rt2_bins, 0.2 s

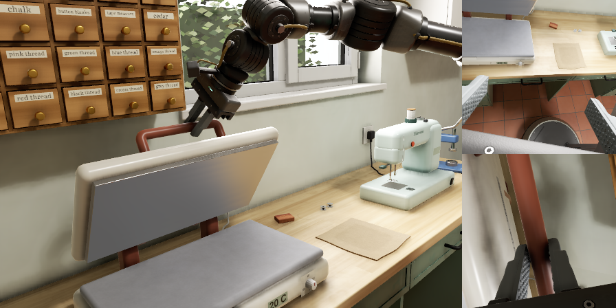R 817 -211 393, 62 -23 -75, 55 -55 63, 22. L 338 153 583, 34 -67 -66, -88 -47 3, 110. Camera 642 613 521, 11 -97 -23, -99 -10 -5

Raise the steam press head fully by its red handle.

0 128 127 128 127 128 128 211 128 128 128 128 128 128 0
